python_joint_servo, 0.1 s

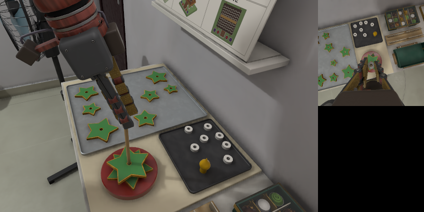R joints 11 0 26 102 0 35 0, 591 -110 218, 28 -5 -96, -20 -98 0, 20. Torso joints 233. Camera 518 -402 497, 34 68 -65, 91 -41 4
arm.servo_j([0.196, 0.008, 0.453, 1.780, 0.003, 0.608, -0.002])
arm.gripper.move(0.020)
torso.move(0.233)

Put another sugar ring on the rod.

arm.servo_j([0.196, 0.028, 0.484, 1.791, 0.002, 0.541, 0.004])
arm.gripper.move(0.018)
